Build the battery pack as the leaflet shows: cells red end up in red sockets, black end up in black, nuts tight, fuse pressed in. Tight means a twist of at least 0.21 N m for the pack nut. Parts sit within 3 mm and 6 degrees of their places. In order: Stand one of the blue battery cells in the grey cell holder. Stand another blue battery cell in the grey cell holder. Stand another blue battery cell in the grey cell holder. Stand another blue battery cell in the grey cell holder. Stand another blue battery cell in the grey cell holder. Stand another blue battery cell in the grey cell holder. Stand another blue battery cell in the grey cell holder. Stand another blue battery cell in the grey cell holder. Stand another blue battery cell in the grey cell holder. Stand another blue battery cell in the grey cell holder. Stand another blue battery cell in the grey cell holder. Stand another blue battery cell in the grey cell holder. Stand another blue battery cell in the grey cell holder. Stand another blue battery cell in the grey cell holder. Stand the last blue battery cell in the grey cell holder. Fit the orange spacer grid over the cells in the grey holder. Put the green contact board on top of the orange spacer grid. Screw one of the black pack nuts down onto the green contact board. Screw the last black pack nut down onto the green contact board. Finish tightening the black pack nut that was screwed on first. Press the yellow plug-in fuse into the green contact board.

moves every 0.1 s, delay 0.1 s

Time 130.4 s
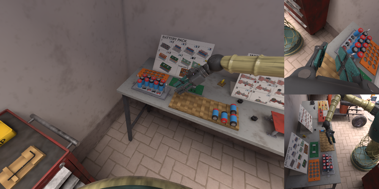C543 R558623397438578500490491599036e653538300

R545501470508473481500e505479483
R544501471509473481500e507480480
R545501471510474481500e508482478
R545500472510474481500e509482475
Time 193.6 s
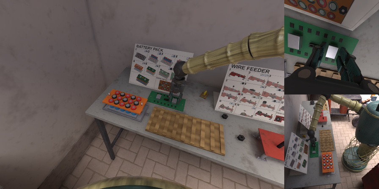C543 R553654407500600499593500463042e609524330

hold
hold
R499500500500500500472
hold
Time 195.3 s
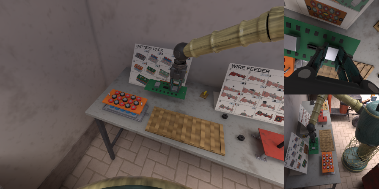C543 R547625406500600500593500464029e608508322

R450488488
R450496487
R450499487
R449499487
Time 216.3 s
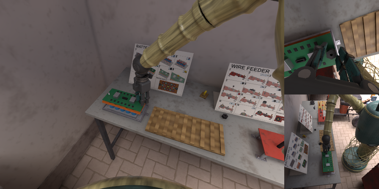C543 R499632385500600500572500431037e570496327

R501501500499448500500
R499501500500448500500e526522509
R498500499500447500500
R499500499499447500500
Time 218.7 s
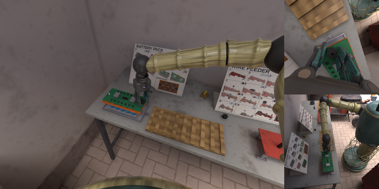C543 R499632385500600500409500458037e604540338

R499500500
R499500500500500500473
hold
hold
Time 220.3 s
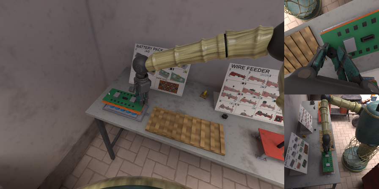C543 R499632385500600500468500595027e598527337

R501499500501553499500
R501499500500553499500
R501499501500553500500
R501499501501553499500
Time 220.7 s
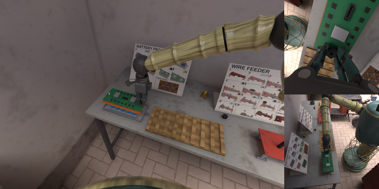C543 R499633385499600500546501589027e593519335

R501499501501553499500e480475494
R501499501501554499500
R501499501501554499500
R501499501501553499500e476474491
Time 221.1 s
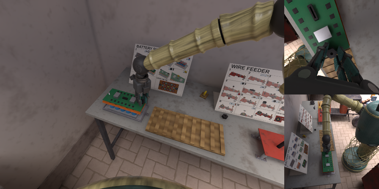C543 R499633385499600500593501537027e587512333

R502499501501553499500
R502498501501553499500
R502498501500553499500e468474489
R502498501500553499500
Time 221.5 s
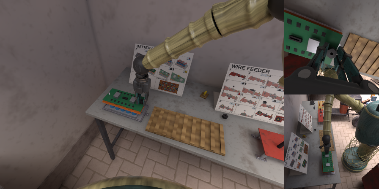C543 R498633385499600500587501450027e574499329

R502498501501554498500
R502498501501554498500
R502498501500553499500
R502498501500552499500
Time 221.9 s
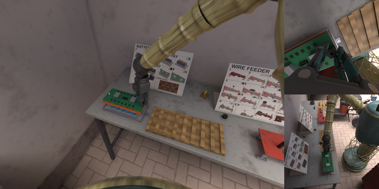C543 R498633385499600500524500403027e560491324

R503497501500537498500
R503497501500516498510
hold
hold
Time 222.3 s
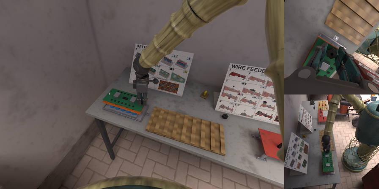C543 R499632385500600500490500401038e553488322

R498500500
R497501500500499500500
R499501500500484500500e507503503
R500500499500462500500
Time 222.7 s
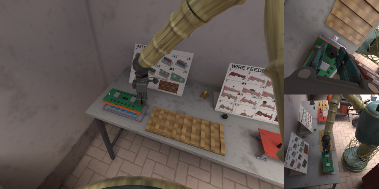C543 R499632385500600500493500400037e553488322

R500500500500450500500
R500501500499447500500
R500500500499447500500e534520511
R500500500500447500500
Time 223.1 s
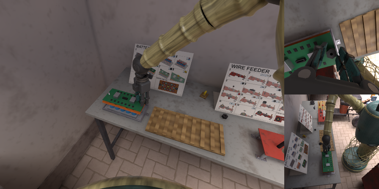C543 R498632385500600500563500422037e565494326

R500500499500447500500
R500500499500448500500
R500501500499447500500
R499500500499447500500e524523508
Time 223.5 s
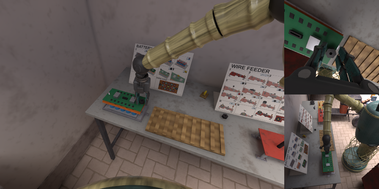C543 R499632385500600500600500501037e581506331

R499500500500447500500
R499500500500447500500
R500501499499447500500
R500501500499447500500
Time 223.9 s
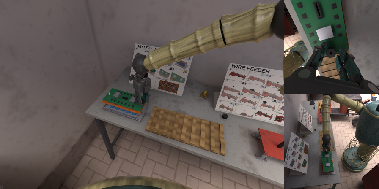C543 R499632385500600500575499566037e588513334

R500500500499447500500e514519505
R499500499500447500500
R499500500500447500500
R499501500499447500500
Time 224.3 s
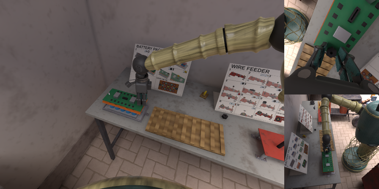C543 R499632385500600500505500600037e595522336

R500500500499447500500
R500500500500447500500
R499500499500448500500
R499500499500449500500
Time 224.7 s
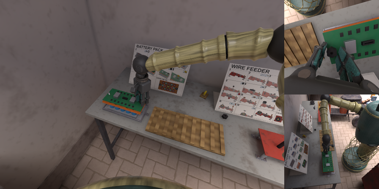C543 R499632385500600500431500573037e600530337

R499500500499450500500
R500500500499450500500
R500500500500449500500
R500501500500449500500
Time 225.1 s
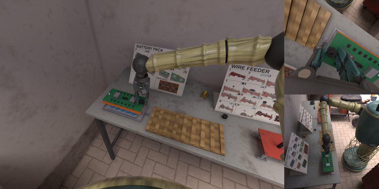C543 R499632385500600500400500495037e603538338

R499500500500459500500
R500500499500479500500
hold
hold
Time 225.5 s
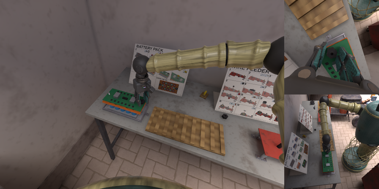C543 R499632385500600500409500458037e605541339

R499500500
hold
hold
R500500500500500500472
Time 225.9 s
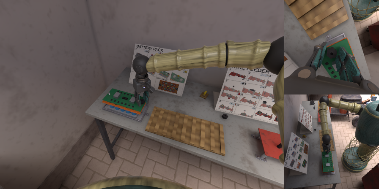C543 R499633385500600500409500459037e604541339

hold
hold
hold
R500499500500510500500
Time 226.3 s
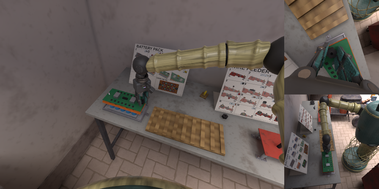C543 R499633385500600500409500458027e604541339

R500499500500530499500
R500499500500545499500
R500499500500550500500
R500499500500551500500
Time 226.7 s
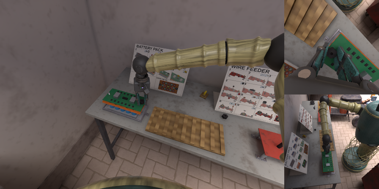C543 R499633385500600500400500506027e603538339

R500499500500551499500
R500499500501551499500
R500499500501552500500
R500499500500553500500
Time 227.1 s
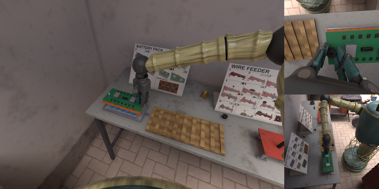C543 R499633385500600500433500574027e601532338

R501499500500553499500e489479496
R501499500501553499500
R501499500501553499500
R501499500500553500500
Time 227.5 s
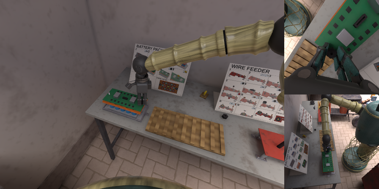C543 R499633385500600500517500599027e595523336

R501499500501553500500
R501499500501553499500
R501499500500553499500e481476494
R501499500500553499500
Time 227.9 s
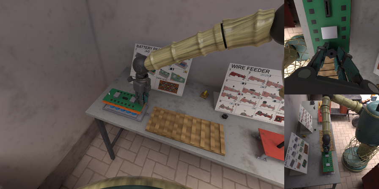C543 R498633385499600500582501557027e589514334

R501498500500553499500
R501498500500553499500
R501498500500553499500
R501498500501553499500e470474490
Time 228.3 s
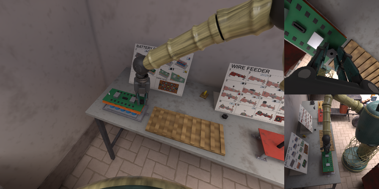C543 R498633385499600500598501480027e580505331

R501498501501554499500
R501498501500554499500
R502498501500553499500e464475488
R502497501500553499500
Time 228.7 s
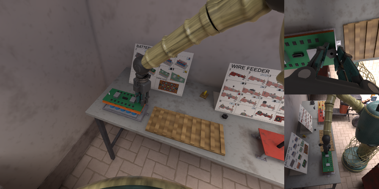C543 R498633385499600500561501421027e571497328

R502497501500553498500
R502497501500548498500
R502497501500529498500
R502497501500510499510
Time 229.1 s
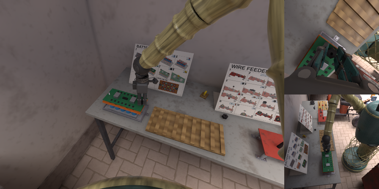C543 R498633385499600500493500400027e556489323

R502497501500501499500
hold
hold
R498500500500494500500
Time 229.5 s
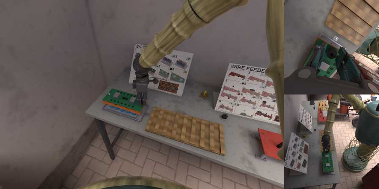C543 R499632385500600500490500401037e554488322

R499500500500475500500
R500501499500456500500
R500501499500448500500e533517511
R500500500500447500500
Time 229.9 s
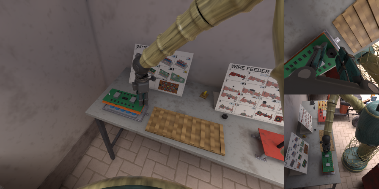C543 R498633385500600500544500410037e564493326

R499500500500447500500
R500501500499447500500
R501501500499448500500e528522509
R500500500500448500500
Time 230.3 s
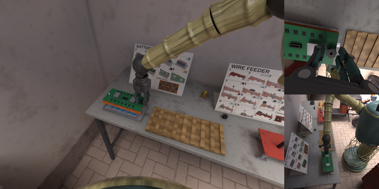C543 R499633385500600500595500469037e578503330

R498499499500447500500
R499500499500447500500
R500501500499447500500
R500501500499447500500
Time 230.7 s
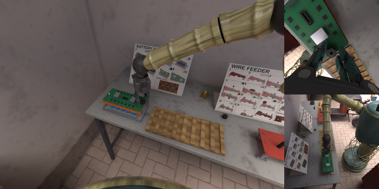C543 R499632385500600500592500538037e586510333

R499500500500447500500
R500500500500447500500e514518504
R500501499499447500500
R499500500499447500500
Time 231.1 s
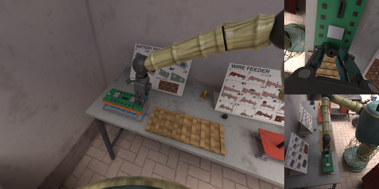C543 R499632385500600500527500596037e595522336

R499500500500447500500
R500500500500447500500
R500500499500447500500
R499500500500448500500
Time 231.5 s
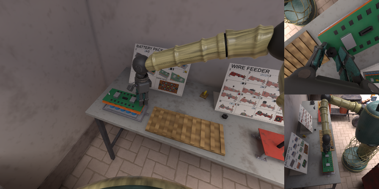C543 R499632385500600500449500586037e600530337

R500501500500448500500
R499500499499449500500
R500500499499449499500
R499500500500450500500
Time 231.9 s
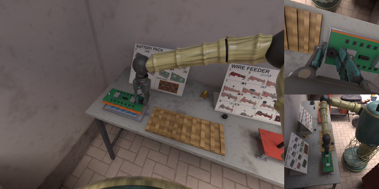C543 R499632385500600500406500535037e602535338

R500501500500450500500
R500500500500451500500
R500500500500466500500
R499500500
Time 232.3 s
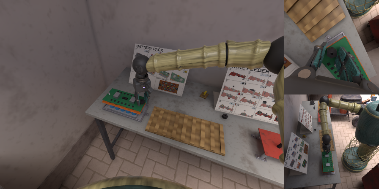C543 R499632385500600500408500460037e604541339

R499499500500498500500
hold
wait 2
R499500500500500500472
hold
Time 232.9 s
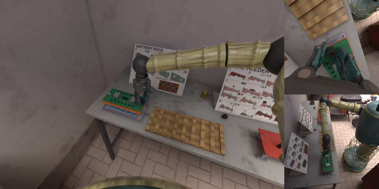C543 R499632385500600500409500459037e604541339

hold
hold
R500500500500502500500
R500500500500517500500
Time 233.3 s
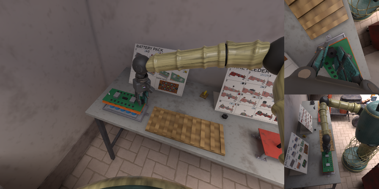C543 R498632385500600500409500459027e604541339

R500500500500537500500
R500500500500548500500
R500500500500551500500
R500500500500551500500
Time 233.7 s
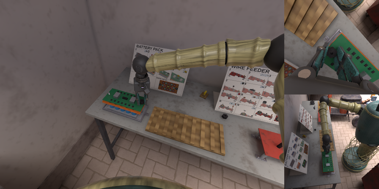C543 R499632385500600500401500514027e603537338

R500500500500550500500
R500500500501551500500
R500500500501552499500
R500500500501553500500
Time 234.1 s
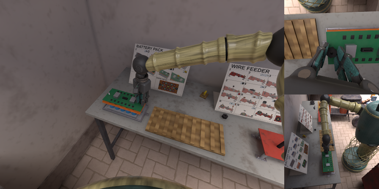C543 R499632385500600500439500579027e600531338

R499500500501553500500
R500500500501553500500e488479496
R500500500501553500500
R500500500501553499500
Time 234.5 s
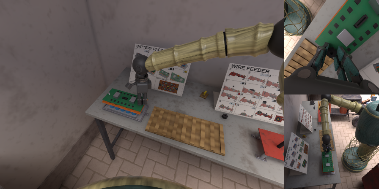C543 R498632385499600500514500599027e595523336

R500499501501553499500
R500499501501554499500
R500499501501554499500
R500499501501553499500e479475493
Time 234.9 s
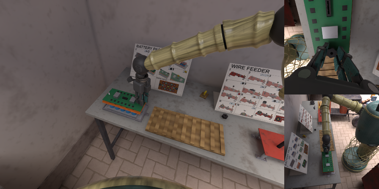C543 R498633385499600500582501558027e589515334

R500499501501553499500
R500499501501553499500
R501499501501553499500
R501499501501553499500e470474491
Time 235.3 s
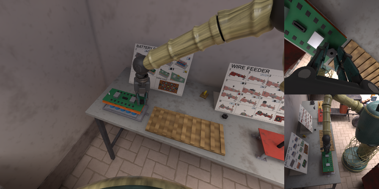C543 R498632385499600500598501482027e580505331

R501499501500553499500
R501498501500553499500
R501498501500553499500e463475488
R501498501500553498500
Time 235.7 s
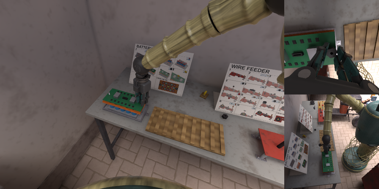C543 R498633385498600500555501416027e567495327

R501498501500553498500
R502498501500541498500
R502498501500520499500
R502498501500505499510
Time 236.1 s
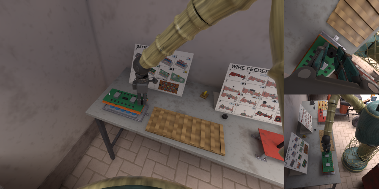C543 R498633385499600500492500400027e556490323

hold
hold
hold
hold
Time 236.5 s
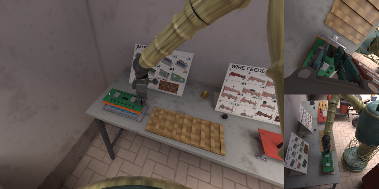C543 R498633385499600500490500400027e556490323

hold
hold
R498500500
R499500500500489500500
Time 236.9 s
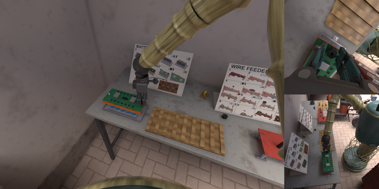C543 R498633385500600500490500400037e556489323

R499500499500469500500
R500500499500454500500
R500500500500450500500
R500501500500450500500
